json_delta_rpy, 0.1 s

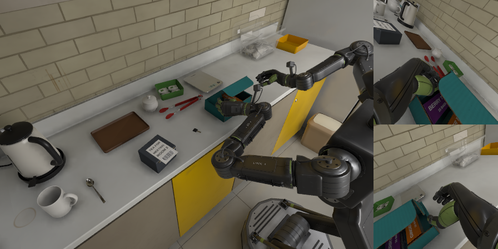R 535 -147 146, 67 50 -55, 64 -76 9, 43, tips 15 18 124, 21 76 125, 4 75 125, -13 76 122, -29 79 110. L 577 92 120, 88 -34 -34, -37 -93 -3, 0, tips 16 -40 125, 22 -56 125, 4 -54 126, -12 -49 121, -28 -51 109. Base. Camera 44 732 747, 57 -44 -69, -64 -77 -3

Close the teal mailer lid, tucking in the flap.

{"right": {"position": {"x": 3.2, "y": 3.7, "z": 8.0}, "rotation": {"roll": -1.5, "pitch": 2.0, "yaw": 2.7}, "grip": 0.66, "middle": {"middle_x": 0.0, "middle_y": 1.7, "middle_z": 0.0}, "ring": {"ring_x": 0.0, "ring_y": 1.7, "ring_z": -0.3}}}
